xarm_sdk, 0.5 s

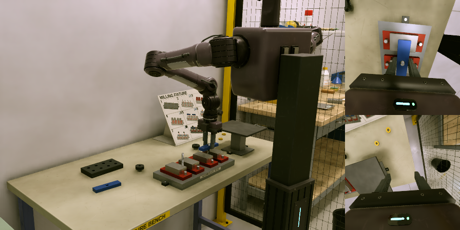R 459 -396 1108, 0 0 -100, 0 -100 0, 66. L 296 73 954, 0 0 -100, -98 -20 0, 30. Base. Camera -887 1117 1500, 79 -56 -25, -57 -82 1
right.set_servo_cartesian([458.6, -395.8, 1107.7, -179.8, -0.2, 0.2])
right.set_gripper_position(507)
left.set_servo_cartesian([295.6, 73.4, 954.0, -179.8, 0.0, -78.2])
left.set_gripper_position(231)
base.move(0.0, 0.0, 0.0)

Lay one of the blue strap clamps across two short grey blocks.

right.set_servo_cartesian([458.5, -395.6, 1107.7, -179.9, -0.2, 0.2])
left.set_servo_cartesian([295.8, 73.7, 942.7, -179.8, 0.0, -78.3])
left.set_gripper_position(0)
base.move(-0.1, 0.2, 0.0)
